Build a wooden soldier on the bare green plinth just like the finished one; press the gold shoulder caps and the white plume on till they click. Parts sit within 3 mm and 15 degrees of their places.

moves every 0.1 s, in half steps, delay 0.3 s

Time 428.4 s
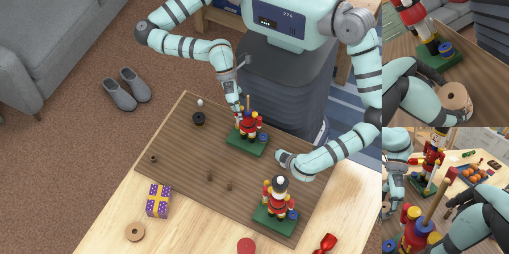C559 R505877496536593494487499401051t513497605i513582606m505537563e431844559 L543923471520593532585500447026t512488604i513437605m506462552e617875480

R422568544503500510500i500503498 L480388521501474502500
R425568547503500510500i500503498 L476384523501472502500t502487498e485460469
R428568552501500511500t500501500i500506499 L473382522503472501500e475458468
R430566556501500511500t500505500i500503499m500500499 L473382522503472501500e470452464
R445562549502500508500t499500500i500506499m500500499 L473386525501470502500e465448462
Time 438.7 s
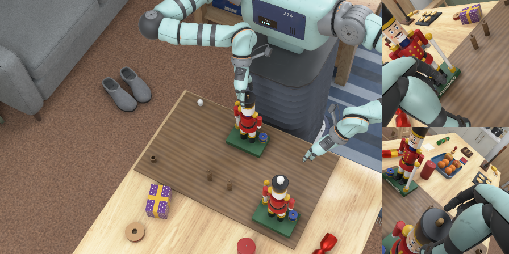C559 R510860496520598492462500407041t513502605i513575605m505536562e442814540 L561891458483597520576500565041t512497605i513424606m506464562e658832488

hold
hold
Ri500501500
Rt500497500i502505500m500501509
Rt500493500i504509500m499512529
Rt500489499i505511499m499531539
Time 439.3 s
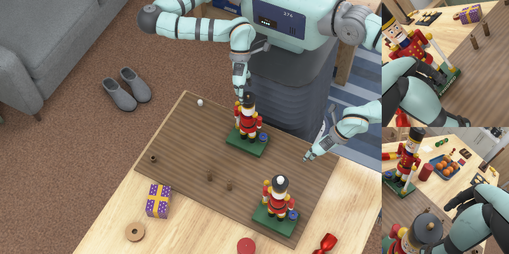C559 R509855496520598493462500407041t513502605i513575605m505536562e441810542 L561891458483597520576500565041t512497605i513424606m506464562e658832488

Rt500490499i505507500m500549532
Ri504505499m501538515
Rm501523502
Rm501511500
Rm501507500
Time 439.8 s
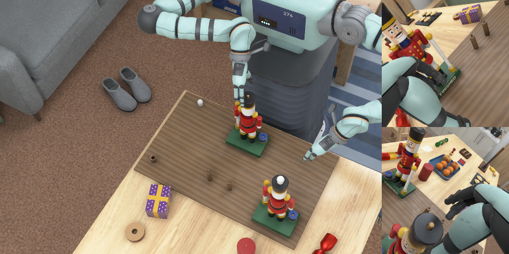C559 R509855496520598493462500407071t513492604i518587605m504563603e441810542 L561891458483597520576500565041t512497605i513424606m506464562e658832488

R496510505500496500500t500509501i500494501m500492500
R479530507500486500500t500515501i500488500
R459554512500474500500t500515501i500489500m500489500
R440578520499464503500t500512500m500490500
R431592528498458505500t500512500i500493499m500488500
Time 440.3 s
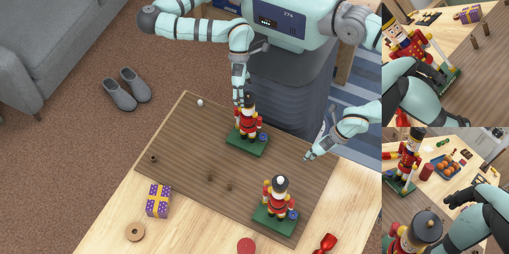C559 R507857496520598493465500406077t513494604i520584606m505584606e440812543 L561891458483597520576500565041t512497605i513424606m506464562e658832488

R433594536498456505500t500506500i500489500m500488500
R440590544499458507500t500505500i500489500m500495500
R445588549498458508500t500503500i500495500m500496500
R449588556498458505500t500502500i500500499
R452588566500460504500t500506499i500499500m500495499
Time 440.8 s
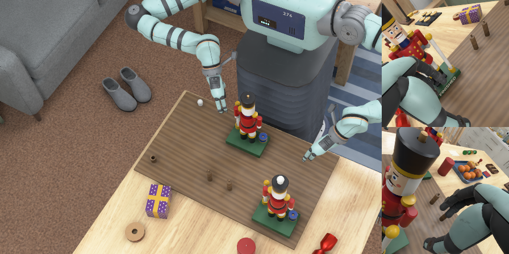C559 R489880503518598499501499400043t513512605i520568605m505566606e425835569 L561891458483597520576500565041t512497605i513424606m506464562e658832488

R457584575498462505500t500499500i500499500m500499500
R464582583498462505500t500504499i500496500m500497499
R471578583500462504500t500499500i500499500m500501500
R474570577500466504500
R482556561500472504500
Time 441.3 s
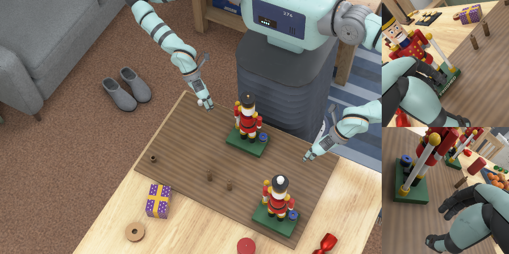C559 R474904521512599503539498408036t513515604i520564605m505563605e421839597 L561891458483597520576500565041t512497605i513424606m506464562e658832488

R493536541500482504500
R501520522501490502500
hold
R510500501501498502500
hold
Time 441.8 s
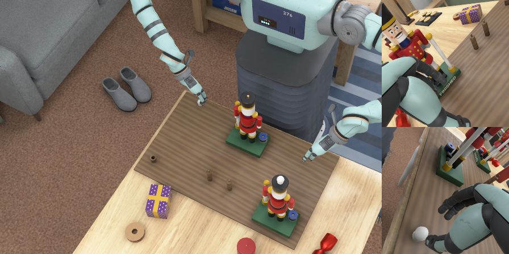C559 R466919538508600505560499420035t513515604i520563605m505563605e421835607 L561891458483597520576500565041t512497605i513424606m506464562e658832488

hold
hold
R510500501
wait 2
R511518503t500502500i500498500m500498500
R512538505t500505500i500496500m500495500
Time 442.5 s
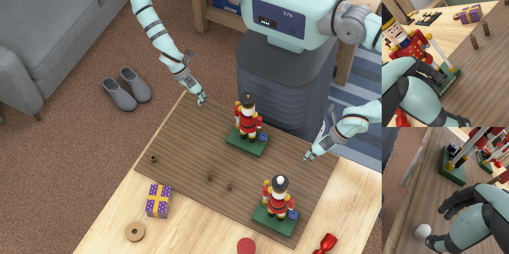C559 R466920538508600506561500421035t513515604i520563605m505563605e421835607 L561891458483597520576500565041t512497605i513424606m506464562e658832488

R513540506499500503500i500496500
R514536504t500504500i500496500m500495500
R512528505t500503500i500496500m500495500
R514518504t500503500i500496500m500495500
R511510503t500503500i500496500m500495500
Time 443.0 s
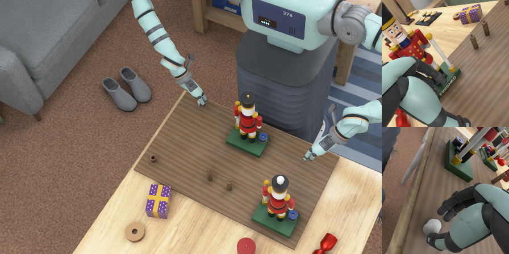C559 R466927539508600505561500421027t513519604i520559605m505559605e422840607 L561891458483597520576500565041t512497605i513424606m506464562e658832488

Rt500504500i500496500m500495500
Rt500504500i500496500m500495500
Rt500504500i500496500m500495500
Rt499504500i500495500m500495500
Rt499499500i500499500m500497500
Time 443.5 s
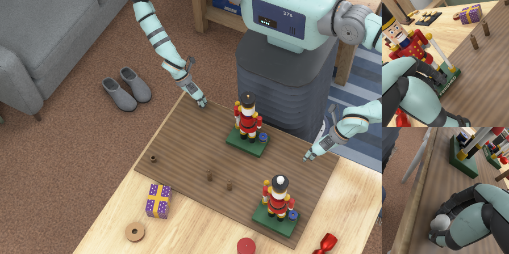C559 R466931539507600505561500421017t513524604i520554605m505552605e423843606 L561891458483597520576500565041t512497605i513424606m506464562e658832488

Rt500504499m500498499
Rt501509498i499498499m500497498
Rt502512496i499496498m500496497
R513494502t501510497i499495498m500495497
R513472502t501510497i499494498m500494497
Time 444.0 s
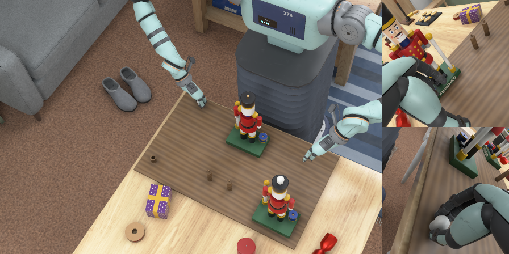C559 R466931539507600505561500421013t513525605i520551605m505549606e423843606 L561891458483597520576500565041t512497605i513424606m506464562e658832488

R512446498501502502500
R517420486501506502500m499494498
R524402470500512500500
R532406447500520500500
R539414427500528500500
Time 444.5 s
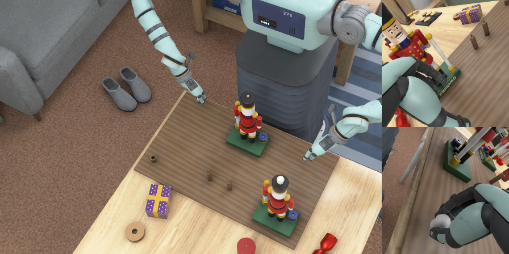C559 R467922538507600505560500420011t513527604i520551605m506549605e422839607 L561891458483597520576500565041t512497605i513424606m506464562e658832488

R541418419500532500500
R543418418500532500500
R546418423500534500500
R548416431500534500500
R553414440500534500500
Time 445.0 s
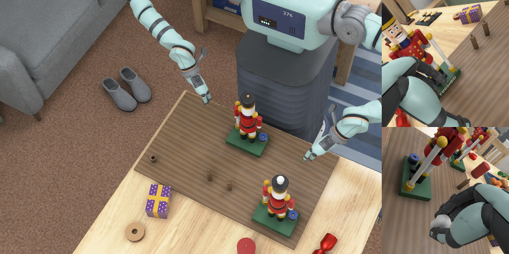C559 R474897520507600503540500408010t513527604i520551605m505548605e420834599 L561891458483597520576500565041t512497605i513424606m506464562e658832488

R557410447499536498500
R560408456499538498500
R564406463500538500500
R569404472500538500500
R571404480500538500500
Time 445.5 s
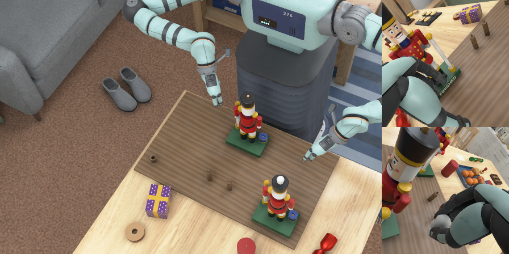C559 R486875503508600501511500401010t513527604i520551605m505548605e423830572 L561891458484597520576500565041t512497605i513424606m506464562e658832488

R567418488498536501500
R560438491497532499500
R547470494499524498500
R535502496500516500500
R520530498500508500500
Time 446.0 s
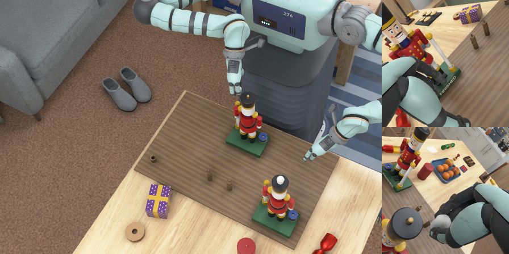C559 R503851496507600498475500403010t513527604i520551605m505548605e439804547 L561891457484597520576500565041t512497605i513424606m506464562e658832488

R512544500499504498500
R507530501
R505508502500500500500
hold
hold
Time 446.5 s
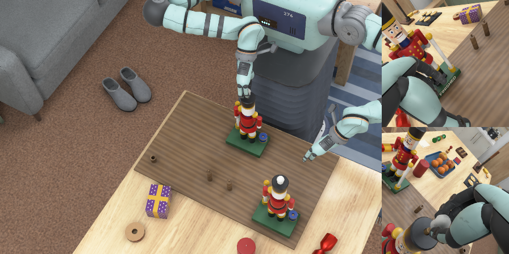C559 R510854495508600496462499408010t513527604i520551605m505548605e448799539 L561891458483597520576500565041t512497605i513424606m506464562e658832488

hold
hold
R505500502498500501500
R507502505
R510506506498500504500
R510508506496500505500t499510498
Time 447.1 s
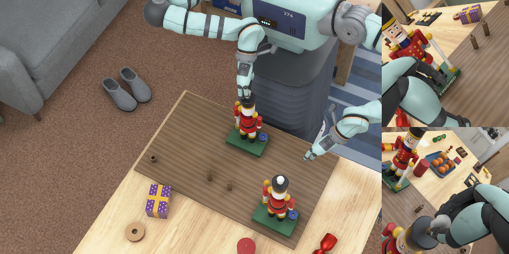C559 R510854495508600496462499408010t513527604i520551605m505548605e448799539 L561891458483597520576500565041t512497605i513424606m506464562e658832488

R509508504
R505510502498500501500
R505510502
R505508502
hold
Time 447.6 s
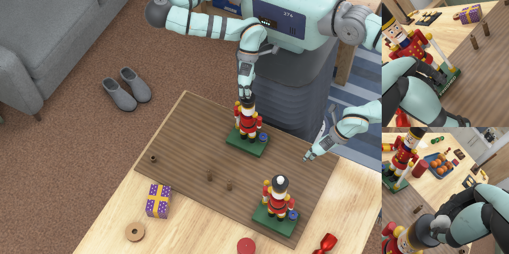C559 R511856495505600494462496408010t513527605i520551605m505549605e450799537 L561891458483597520576500565041t512497605i513424606m506464562e658832488

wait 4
R506500503
Rt501510497
hold
hold
Rt500505499i500497500m500497499
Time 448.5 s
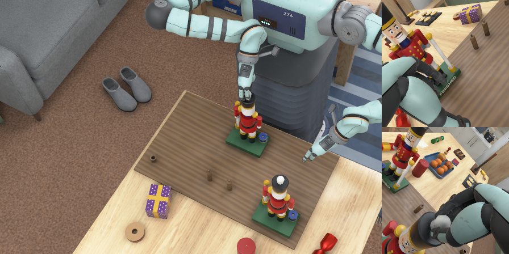C559 R511857495505600493462496408010t512527605i520551605m505549605e450800537 L561891458483597520576500565041t512497605i513424606m506464562e658832488

Rt499500500i500499500m500499500
Rt500499500i500501500m500501500
Rt500499500i500502500m500502500
Rt500498500i500503500m500503500
Rt500497500i500503500m500503500
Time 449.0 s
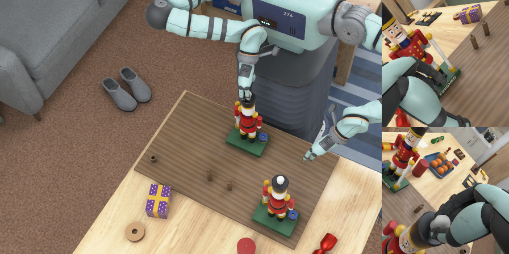C559 R511858496505600493462496408011t513526605i520551606m505549606e450800537 L561891458483597520576500565041t512497605i513424606m506464562e658832488

Rt500492500i500508500m500510500
Rt500491500i500510500m500512500
hold
Ri500504500
hold
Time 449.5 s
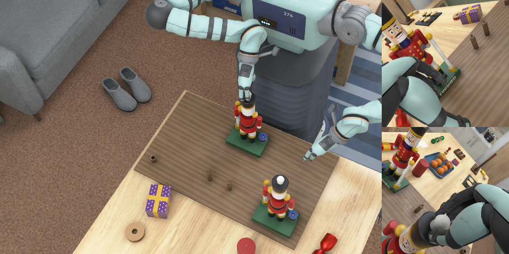C559 R511858496505600493462496408021t512522605i520556605m505554606e450800537 L561891458483597520576500565041t512497605i513424606m506464562e658832488

hold
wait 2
R507494501
R508486502
R506478503
R506468503
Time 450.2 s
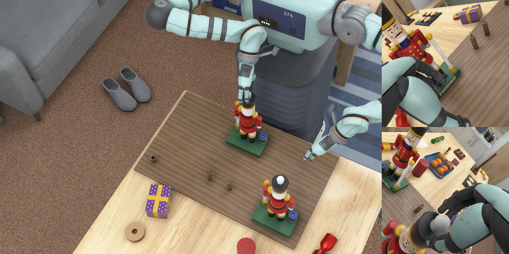C559 R511857496505600493462496408036t512515605i520563605m505564606e450800537 L561891458483597520576500565041t512497605i513424606m506464562e658832488

R506468510
R508480523
R510492529
R509500527
R507504517
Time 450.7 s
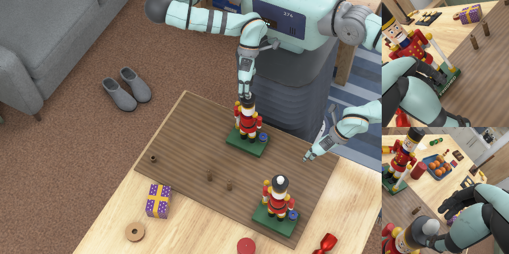C559 R511851497505600493462495408036t512515605i520563605m505564606e450795539 L561891458483597520576500565041t512497605i513424606m506464562e658832488

R507506508
R506506503
R505504502
R505506502
R505508502
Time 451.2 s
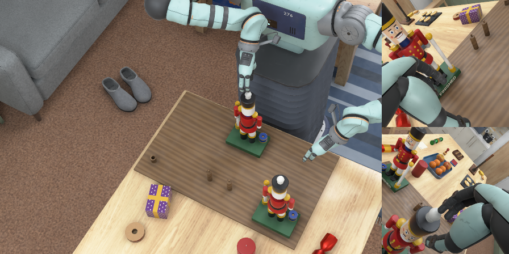C559 R511851502505600493462495408036t512515605i520563605m505564606e450792540 L561891458483597520576500565041t512497605i513424606m506464562e658832488

R507508501
R507510501
R505514502
R505516502
R505518502
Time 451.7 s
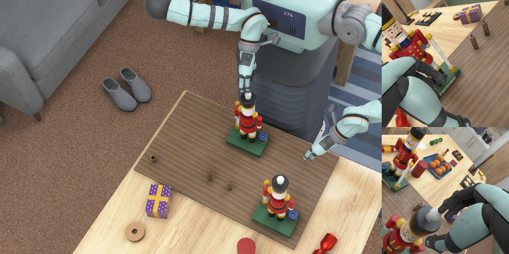C559 R511852502505600492462494408036t512515605i520563605m505564606e450793540 L561891458483597520576500565041t512497605i513424606m506464562e658832488

R505522502
R505518502
R505508502
R505496502
R507484501i500500501e469516518
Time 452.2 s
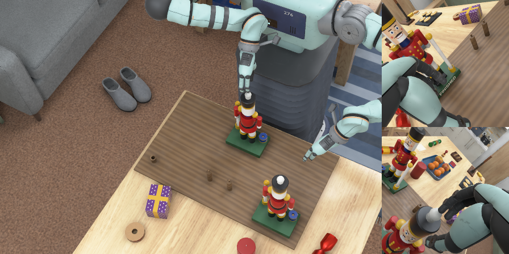C559 R511852502504599490462493408036t512515605i520564605m505564606e450793540 L561891458483597520576500565041t512497605i513424606m506464562e658832488

R507480501
hold
hold
hold
hold
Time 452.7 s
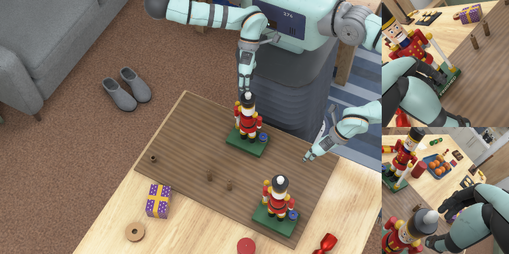C559 R511849501505600493462495408037t512515605i520564606m505564606e450792540 L561891457483597520576500565041t512497605i513424606m506464562e658832488

R505484502
R505466504
R504448507
R502434508
R503442505
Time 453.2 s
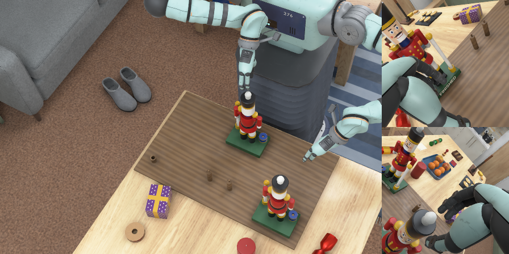C559 R511848502505600493462495408037t512515605i520564606m505564606e450790541 L561891458483597520576500565041t512497605i513424606m506464562e658832488

R505460504
R504480502
hold
hold
hold
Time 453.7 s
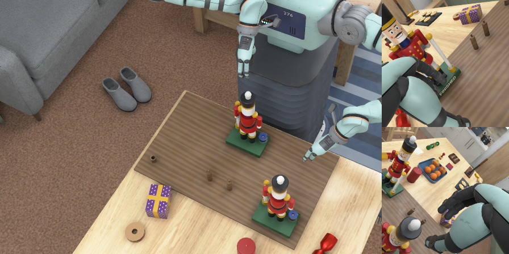C559 R511833503505600493462495408037t512515605i520564606m505564606e450781548 L561891458483597520576500565041t512497605i513424606m506464562e658832488

R506484503e474522510
R501468502
R475474496501496497500
R444490490500494496500
R419514486499492494500
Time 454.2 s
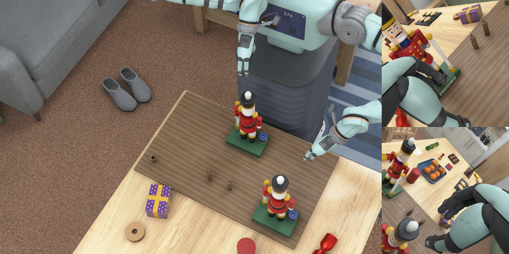C559 R510831503505600493462496408037t512515605i520564606m505564606e450781549 L561891458483597520576500565041t512497605i513424606m506464562e658832488

R407536486500490491500
R410550491500490491500
R418556498499492494500e433606580
R428564507500492496500
R434572514500492496500
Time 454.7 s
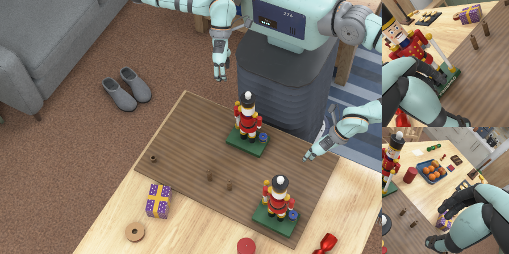C559 R490833500512599494468498405037t512515605i520564606m505564606e433794561 L561891458483597520576500565041t512497605i513424606m506464562e658832488

R442578524499494494500
R449584531499494494500
R455592537500494496500
R459598542502494495500
R462600542502494495500
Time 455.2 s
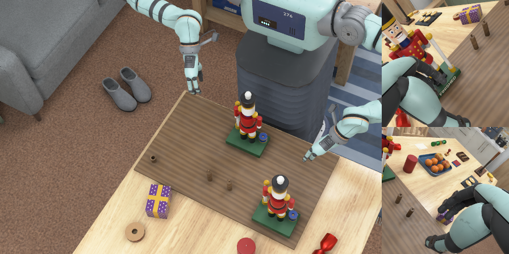C559 R470853503519598494476499403037t512515605i520564606m505564606e421815582 L561891458483597520576500565041t512497605i513424606m506464562e658832488

R462600542500496496500
R465592540501496497500
R471580537501496497500
R481556527501498497500
R493534516502498499500
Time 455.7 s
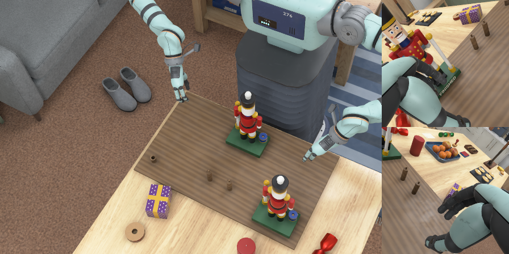C559 R457880515524597495481499402037t512515605i520564606m505564606e420825605 L561891458483597520576500565041t512497605i513424606m506464562e658832488

R499516507
hold
hold
hold
hold
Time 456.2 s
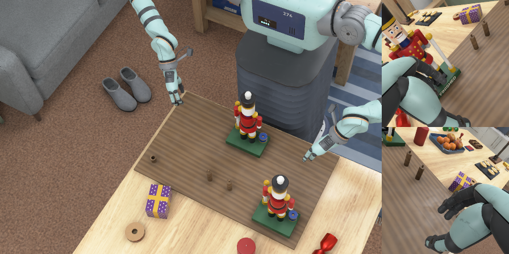C559 R452891520525597496484500401037t512515605i520564606m505564606e422828612 L561891458483597520576500565041t512497605i513424606m506464562e658832488

hold
hold
hold
hold
hold
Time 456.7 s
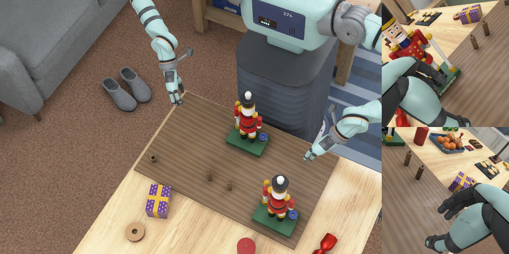C559 R453891520525597496483500401037t512515605i520564606m505564606e422827612 L561891458483597520576500565041t512497605i513424606m506464562e658832488

hold
hold
hold
hold
hold
